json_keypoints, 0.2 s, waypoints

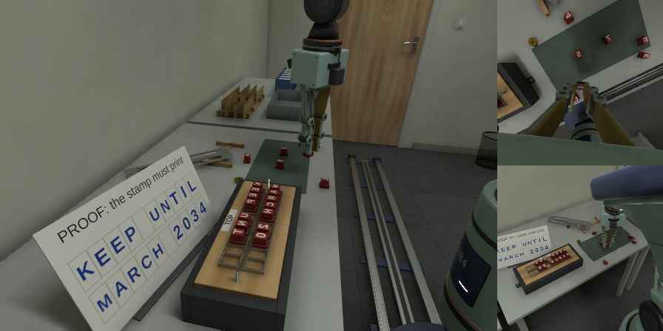R 510 -176 105, 0 -4 -100, -57 -82 3, 18. Base. Camera 512 624 413, 18 -88 -43, -98 -21 3
{"arm": {"points": [509.9, -171.2, 225.2, 520.8, -160.3, 104.7, 499.0, -191.5, 105.9]}, "base": [0.0, 0.0, 0.000]}

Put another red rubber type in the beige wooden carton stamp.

{"arm": {"points": [523.7, -112.8, 235.3, 534.0, -102.6, 115.3, 514.4, -123.7, 115.3]}}
